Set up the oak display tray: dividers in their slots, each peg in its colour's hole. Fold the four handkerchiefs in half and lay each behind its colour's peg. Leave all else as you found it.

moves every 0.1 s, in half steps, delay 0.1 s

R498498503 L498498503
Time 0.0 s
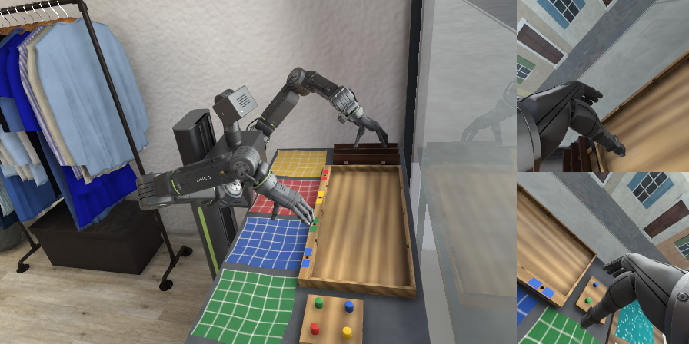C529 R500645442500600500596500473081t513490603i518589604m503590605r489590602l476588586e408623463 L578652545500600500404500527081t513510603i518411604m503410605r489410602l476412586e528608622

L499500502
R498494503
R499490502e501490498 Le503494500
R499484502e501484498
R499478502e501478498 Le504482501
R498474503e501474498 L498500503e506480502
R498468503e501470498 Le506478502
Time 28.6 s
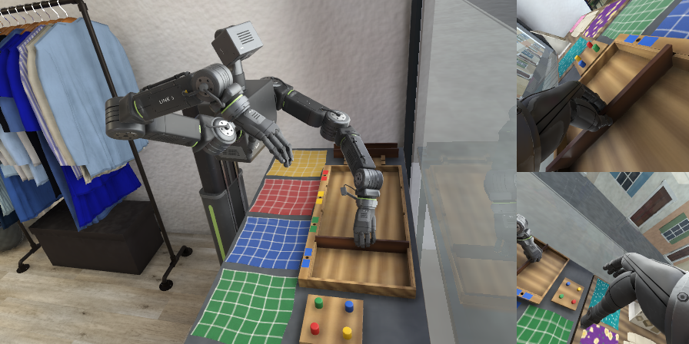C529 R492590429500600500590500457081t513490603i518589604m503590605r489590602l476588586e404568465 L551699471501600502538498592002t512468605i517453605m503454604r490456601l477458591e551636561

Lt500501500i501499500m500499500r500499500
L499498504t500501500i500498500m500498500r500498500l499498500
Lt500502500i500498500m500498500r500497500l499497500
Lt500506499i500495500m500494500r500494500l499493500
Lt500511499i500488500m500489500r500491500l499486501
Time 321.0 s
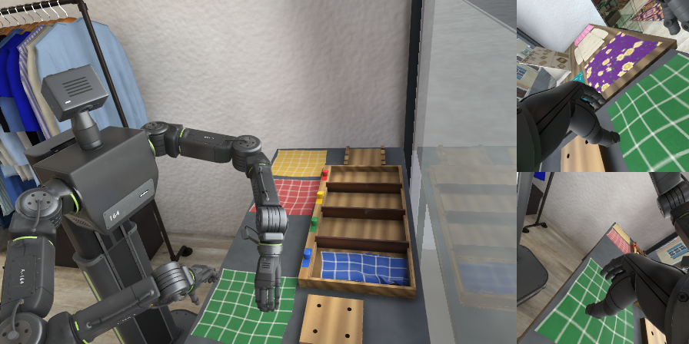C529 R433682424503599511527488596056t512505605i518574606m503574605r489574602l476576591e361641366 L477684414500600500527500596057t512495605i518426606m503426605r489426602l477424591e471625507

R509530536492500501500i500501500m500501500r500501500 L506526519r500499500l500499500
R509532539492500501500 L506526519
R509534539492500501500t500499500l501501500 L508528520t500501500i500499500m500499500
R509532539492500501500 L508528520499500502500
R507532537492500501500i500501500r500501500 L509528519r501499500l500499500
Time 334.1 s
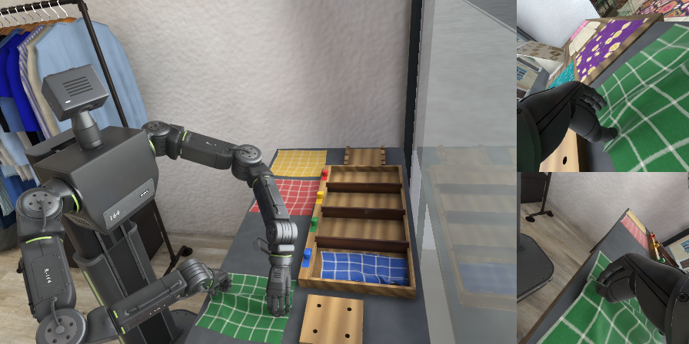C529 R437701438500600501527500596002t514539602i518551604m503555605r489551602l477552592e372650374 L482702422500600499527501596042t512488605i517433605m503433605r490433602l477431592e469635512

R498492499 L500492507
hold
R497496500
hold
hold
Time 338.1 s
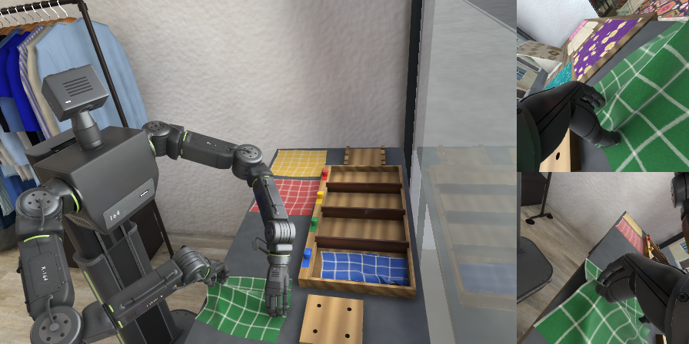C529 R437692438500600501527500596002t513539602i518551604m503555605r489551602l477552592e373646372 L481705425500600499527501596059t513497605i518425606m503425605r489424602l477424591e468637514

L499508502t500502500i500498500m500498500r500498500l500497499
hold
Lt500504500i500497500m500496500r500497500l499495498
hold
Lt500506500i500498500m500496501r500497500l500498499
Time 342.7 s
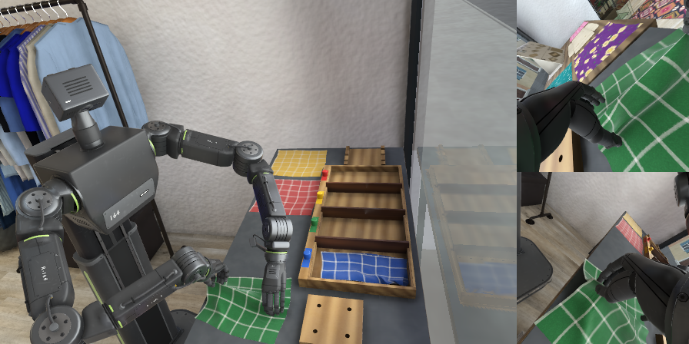C529 R437692438500600501527500596002t513539602i518551604m503555605r489551602l477552592e373646372 L478701425499600499527501596063t513499605i518425605m503422606r489425602l477424591e470634516

L492502504t500497500m500505500r500504500l500504500
L493504503t500495500i500504500m500505500r500505500l500502499
L493506503t500497500i500504500m500505500
L494506501t500497500m500505500
L497508500t500497500
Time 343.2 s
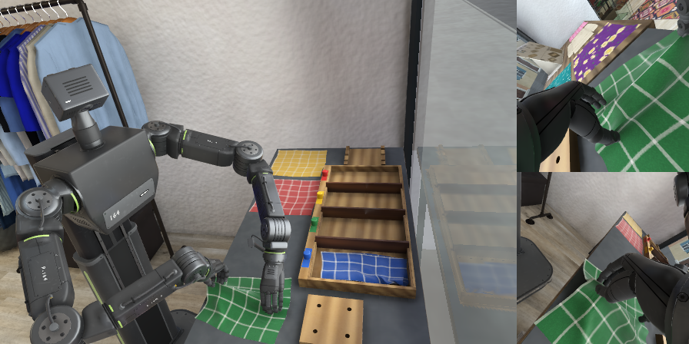C529 R437692438500600501527500596002t513539602i518551604m503555605r489551602l477552592e373646372 L477702426499600499527501596050t513493605i518432605m504430606r489432602l477431592e470634516

L497510500t500497500
L499510502t500499500i500502500r500503500l500504500
L499510502t500494499i500505499m500503499r500507500l500507500
L499510502t500499500i500501500m500501500r500501500l500501500
L497508500i500498500m500499500r500497500l500497500
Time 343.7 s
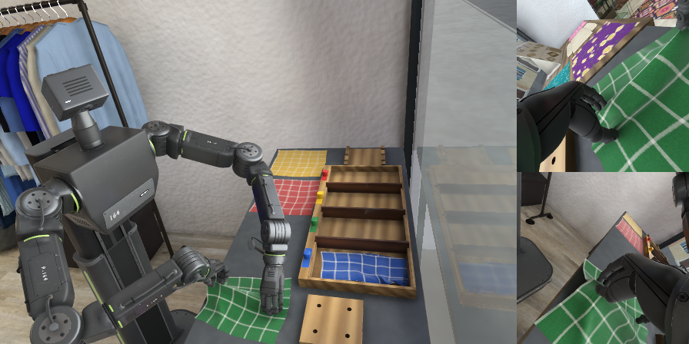C529 R437692438500600501527500596002t513539602i518551604m503555605r489551602l477552592e373646372 L477704426499600499527501596041t513488604i518436605m504434605r489436602l477435592e469636515

L497508500t500501500
Ll500498500
L499504502
hold
hold
hold
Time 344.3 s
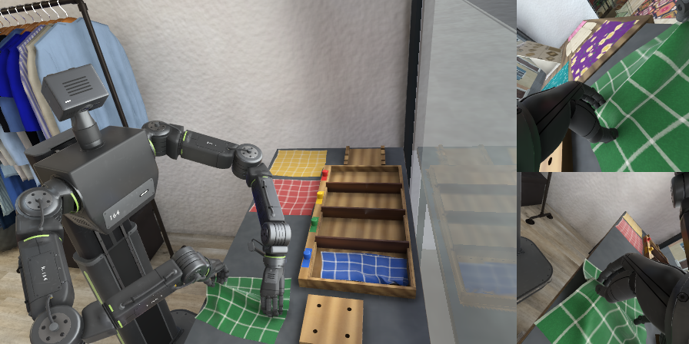C529 R437692438500600501527500596002t513539602i518551604m503555605r489551602l477552592e373646372 L477706426499600499527501596044t513489604i518433605m504432605r489432602l477431592e469636515

Lt500495500i500505500m500505500r500505500l500505500
hold
Li500505500m500505500r500505500l500505500
Lt500495500i500505500m500505500r500505500l500505500
Li500505500m500505500r500505500l500505500
Lt500495500i500505500m500505500r500505500l500505500
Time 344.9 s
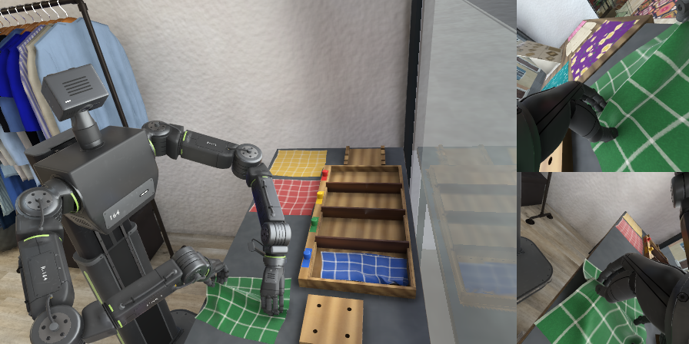C529 R437692438500600500527500596002t513539602i518551604m503555605r489551602l477552592e373646372 L477706426499600500527501596036t513488605i518440605m504438605r489440602l477438592e469636515

Lt500494500i500505500m500505500r500505500l500505500
Li500505500m500505500r500505500l500505500
Lt500493500i500505500m500505500r500505500l500505500
Lt500498500i500505500m500505500r500505500l500505500
L497504500i500505500m500506500r500505500l500505500
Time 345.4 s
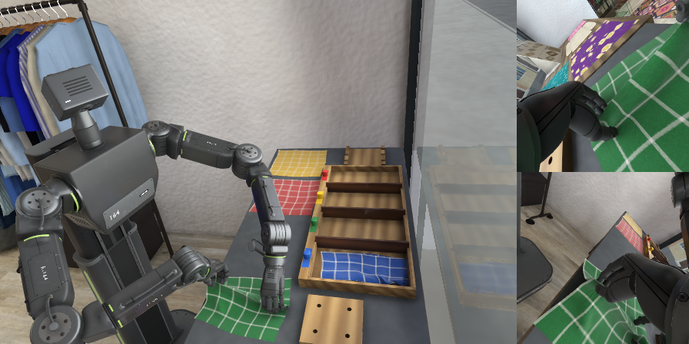C529 R437692438500600500527500596002t513539602i518551604m503555605r489551602l477552592e373646372 L477706426499600500527500596028t513487605i518447605m504445606r489447602l477446592e469636515

Li500506500m500506500r500505500l500505500
Li500506500m500506500r500505500l500505500
Li500506499m500504499r500505500l500505500
Li500507499m500500499r500505500l500505500
Lr500505500l500505500
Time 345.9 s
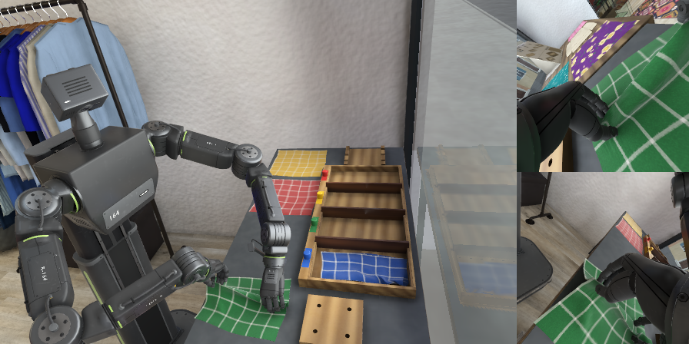C529 R437692437500600501527499596002t513539602i518551604m503555605r489551602l477552592e373646372 L477706425499600499527501596021t513486605i518456605m504451606r489455602l476454592e469636515

Li500505499m500499500r500506500l501505500
Lt500492499i499501499m500501500r500502500l501502500
Lt500487498i499503499m500503499r500501500
Lt501484497i499504498m500505499r500501500l500501500
hold
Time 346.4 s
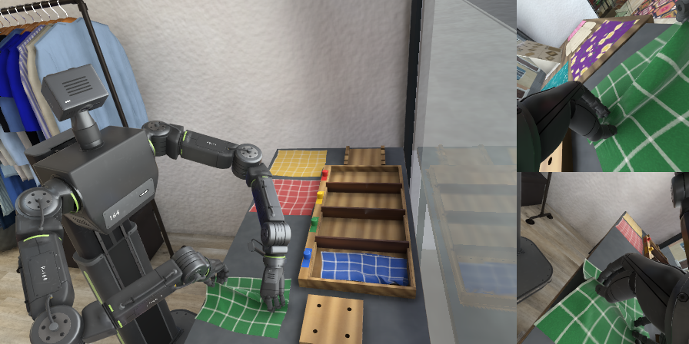C529 R437692438500600500527500596002t513539602i518551604m503555605r489551602l477552592e373646372 L477706426499600500527500596012t513481604i517462604m504452605r489460602l477459592e469636515

Li500502499
Lr501501500l500501500
Lt500493499i500503499
Lm500501500
Lt500492499
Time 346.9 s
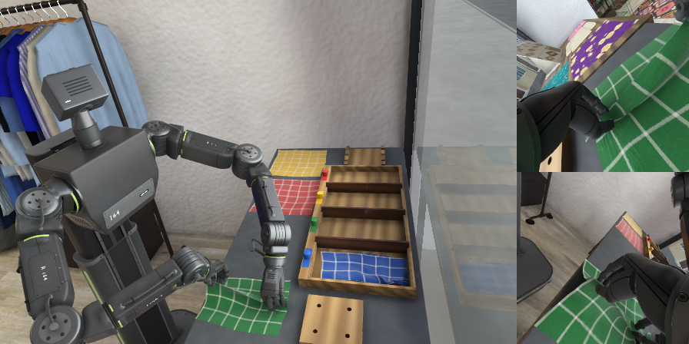C529 R437692438500600500527500596002t513539602i518551604m503555605r489551602l477552592e373646372 L477706426499600500527501596004t513475604i517462604m504455604r490462603l477460592e469636515

Li500504498m500502500
Lt500491498
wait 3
L497500500
hold
L499498502
hold
L499496502
L497494500
L497490500
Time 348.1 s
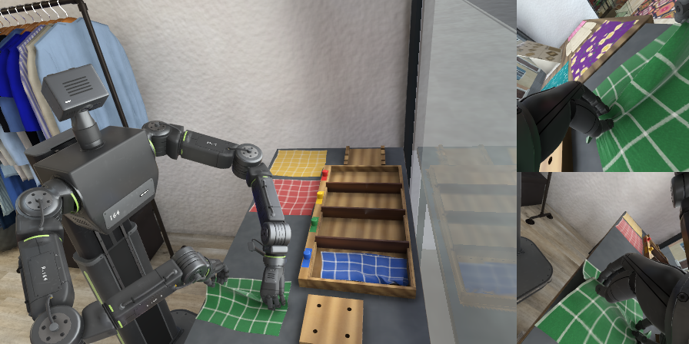C529 R437692437500600501527500596002t513539602i518551604m503555605r489551602l477552592e373646372 L477706426499600499527501596002t513474604i519462604m504457604r490461603l477460592e469636515

R499498502 L499486502
L499482502
R499496502 L502478501
R497494500 L502476501
R497492500 L502472501
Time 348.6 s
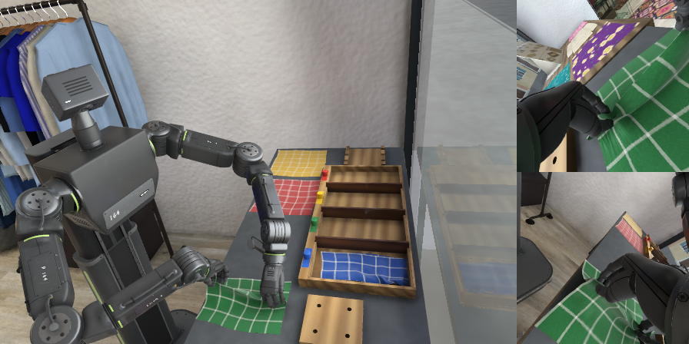C529 R437692438500600501527500596002t513539602i518551604m503555605r489551602l477552592e373646372 L477703426499600499527501596001t513473604i519462604m504457604r490462603l477460592e470635516

R497490500 L499470502
R497488500 L499466502501500498500
R498488503 L502464501
R498486503 L502462501e508476503
R499484502 L502462501e508474503
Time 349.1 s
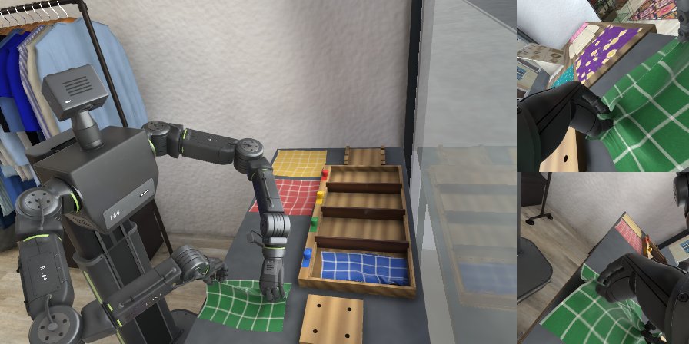C529 R437690438500600501527500596002t513539602i518551604m503555605r489551602l477552592e373645372 L478697426500600500527500596001t512473604i519462604m504457604r490462603l477460592e471631517

R497480500498500499500 L502460501
R497478500 L499458502
R497476500 L499456502
R499474502 L499456502
R499472502 L500456500
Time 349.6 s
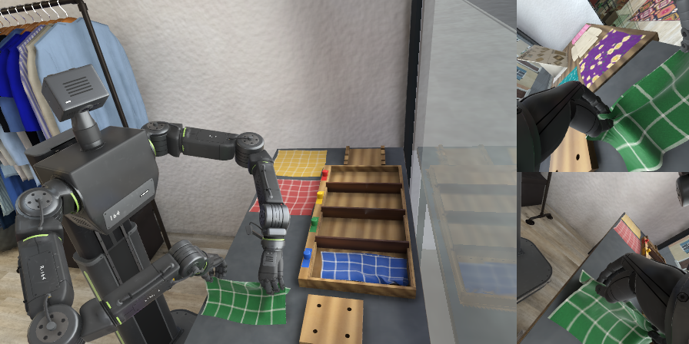C529 R437686438500600500527500596002t513539602i518551604m503555605r489551602l477552592e373644371 L478689426500600500527500596001t512473604i519462604m504457604r490462603l477460592e472626519

R499470502 L499456502
R496466502 L499456502
R496464502 L499456502
R498462503 L499456502
R499460502 L500456500
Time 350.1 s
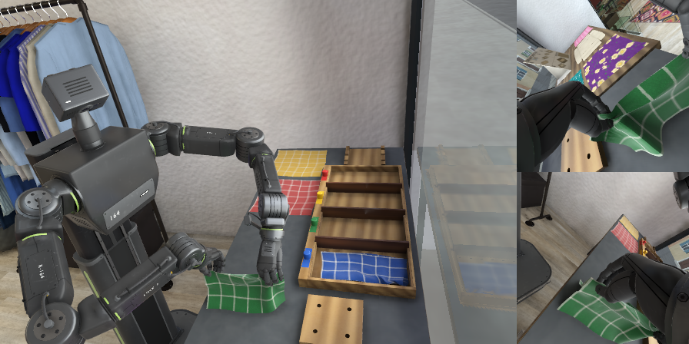C529 R437680438500600500527500596002t513539602i518551604m503555605r489551602l477552592e374641370 L479680426500600500527500596001t512473604i519462604m504457604r490462603l477460592e473622520

R499458502 L500458500
R499458502 L499460502
R499458502 L499460502
R499458502 L499460502
R498458503e511468491 L499464502e503478500
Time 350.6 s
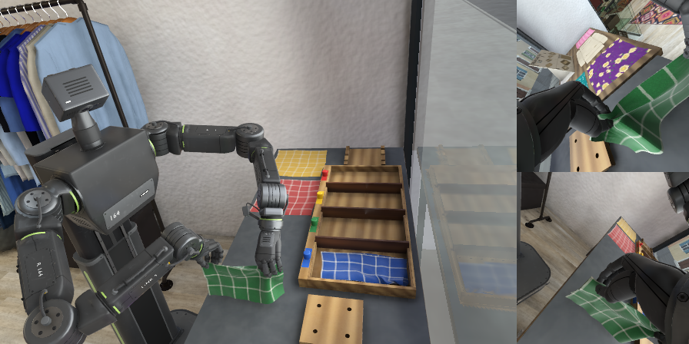C529 R437672438500600500527500596002t513539602i518551604m503555605r489551602l477552592e376638369 L479672426500600500527500596001t512473604i519462604m504457604r490462603l477460592e474619520

R498460503e511458488 L499466502
R499462502e511456488 L499468502
R499462502e511470495 L499470502
R497466500e507482497 L497474500
R496470502e507488500 L497476500
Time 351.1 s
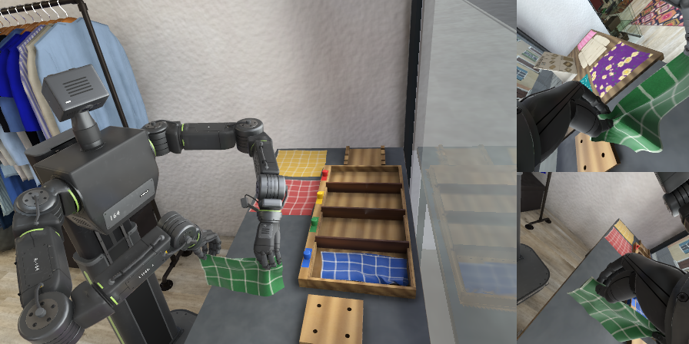C529 R437664438500600500527500596002t513539602i518551604m503555605r489551602l477552592e378631367 L479666426500600500527500596001t512473604i519462604m504457604r490462603l477460592e474615521

R498480503e506490499
R499488502 L499490502
hold
hold
hold
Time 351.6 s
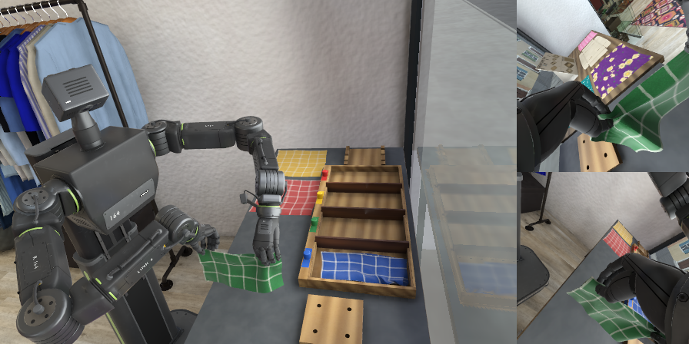C529 R437661438500600500527500596002t513539602i518551604m503555605r489551603l477552592e378630367 L479663426500600500527500596001t512473604i519462604m504457604r490462603l477460592e474614521

hold
hold
L497498500
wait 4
L497500500
hold
B503503500
B509509500
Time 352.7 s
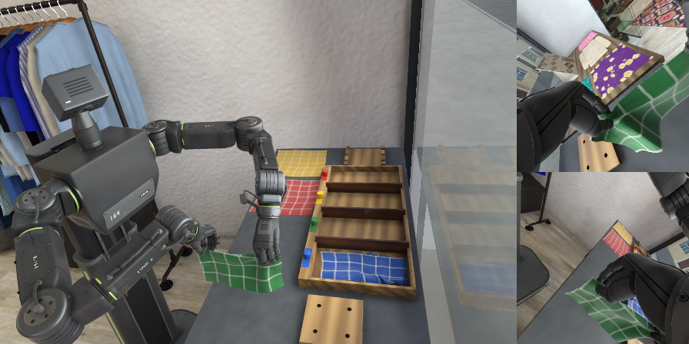C529 R437661438500600500527500596002t513539602i518551604m503555605r489551603l477552592e379630367 L479663426500600500527500596001t512473604i519462604m504457604r490462603l477460592e475614521

R500500503 B516517499
B523525499
B530533500
B536539500
B540543499
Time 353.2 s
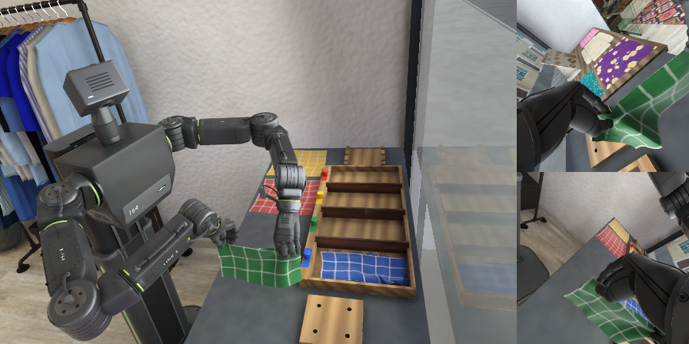C529 R456661444500600500527500596002t513539602i518551604m503555605r489551603l477552592e398630373 L498663432500600500527500596001t512473604i519462604m504457604r490462603l477460592e494614526

L499498502 B543546499
B545549499
B546550499
B546549500
B545548500
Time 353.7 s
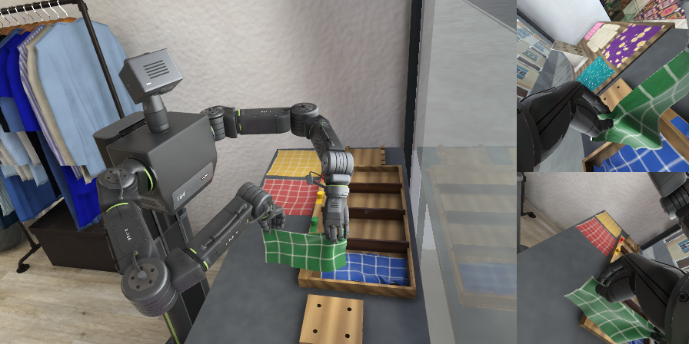C529 R493661455500600500527500596002t513539602i518551604m503555605r489551603l477552592e431630383 L535663443500600500528500596001t512473604i519462604m504457604r490462603l477460592e527614536

B542545499
B537540499
B532535500
B527529500
B520521499
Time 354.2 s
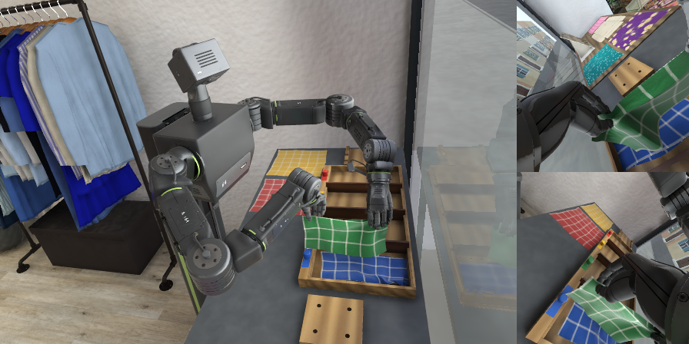C529 R516661462500600500527500596002t513539602i518551604m503555605r489551603l477552592e457630391 L559663450500600500528500596001t512473604i519462604m504457604r490462603l477460592e554614544

B512513500
B505506500
hold
hold
hold
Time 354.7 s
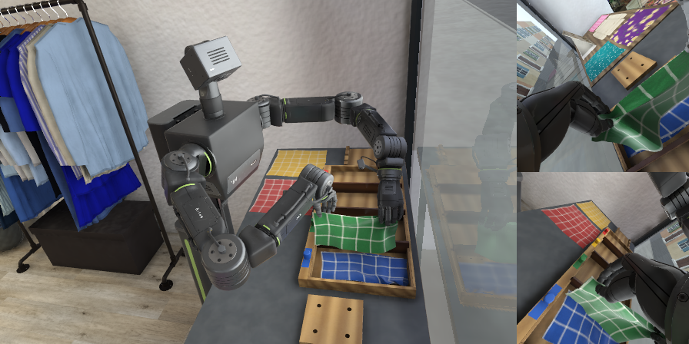C529 R520661463500600500527500596002t513539602i518551604m503555605r489551603l477552592e461630393 L562663451500600500528500596001t512473604i519462604m504457604r490462603l477460592e559614546

hold
hold
hold
hold
hold
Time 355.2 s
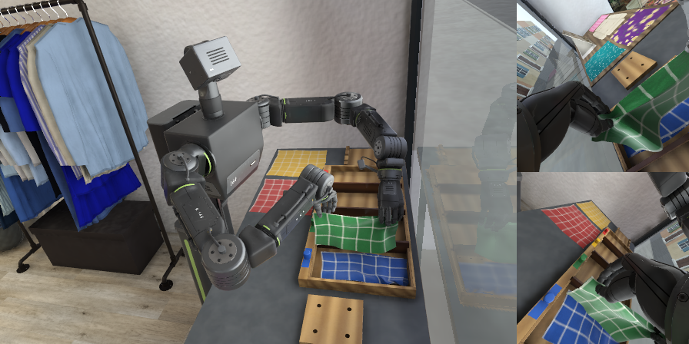C529 R521661463500600500527500596002t513539602i518551604m503555605r489551603l477552592e462630393 L563663451500600500528500596001t512473604i519462604m504457604r490462603l477460592e559614545

hold
hold
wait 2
R502500504 L504500505
R506504505 L509502509
R509506509 L511506513500498500500
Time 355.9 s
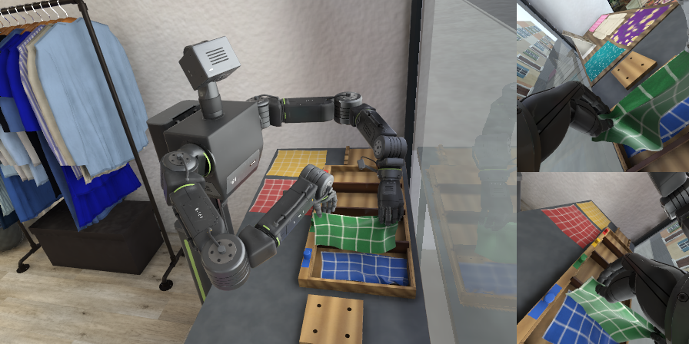C529 R521661464500600500527500596002t513539602i518551604m503555605r489551603l477552592e462630393 L563664451500600500528500596001t512473604i519462604m504457604r490462603l477460592e559614546

R509510511 L511508515
R506514512 L508514516
R504518515 L506518516
R503522517 L503524517
R503526517 L503526517
